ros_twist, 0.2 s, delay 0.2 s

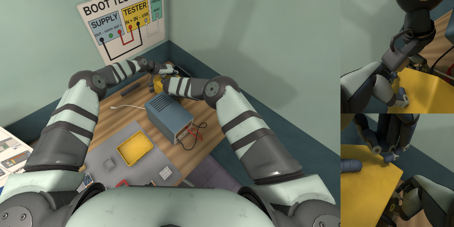R 643 -56 838, 33 14 -93, 66 -74 12, 3, tips 10 28 89, 15 49 93, 5 38 53, -8 36 47. L 664 8 904, 18 -25 -95, -32 90 -29, 18, tips 13 -17 89, 14 -59 91, 5 -36 63, -9 -34 55. Base. Head 1 60. Camera 119 -2 1469, 50 1 -87, 2 -100 0

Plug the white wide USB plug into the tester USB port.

right_twist: {linear: {x: -0.002, y: 0.007, z: -0.002}, angular: {x: 0.00, y: 0.00, z: 0.00}}
right_gripper: {position: 0.000}
right_thumb: {thumb_x: 0.000, thumb_y: 0.000, thumb_z: 0.000}
right_index: {index_x: 0.000, index_y: 0.000, index_z: 0.000}
right_middle: {middle_x: 0.000, middle_y: 0.000, middle_z: 0.000}
right_ring: {ring_x: 0.000, ring_y: 0.000, ring_z: 0.000}
left_twist: {linear: {x: 0.000, y: 0.000, z: 0.000}, angular: {x: 0.00, y: 0.00, z: 0.00}}
left_gripper: {position: 0.019}
left_thumb: {thumb_x: 0.002, thumb_y: 0.007, thumb_z: -0.003}
left_index: {index_x: 0.000, index_y: 0.000, index_z: 0.000}
left_middle: {middle_x: 0.000, middle_y: 0.000, middle_z: 0.000}
left_ring: {ring_x: 0.000, ring_y: 0.000, ring_z: 0.000}
cmd_vel: {linear: {x: 0.000, y: 0.000}, angular: {z: 0.00}}
head: {pan: 0.00, tilt: 0.00}
